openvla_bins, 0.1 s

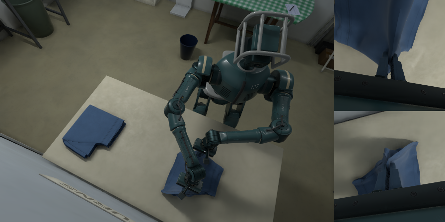R 90 394 909, -16 66 74, -91 -38 14, 5. L 176 237 1001, -16 54 83, -91 -41 9, 8. Base. Camera 1915, 4 -47 -88

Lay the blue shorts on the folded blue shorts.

129 124 121 125 128 129 10 128 124 121 127 127 129 14 128 128 128
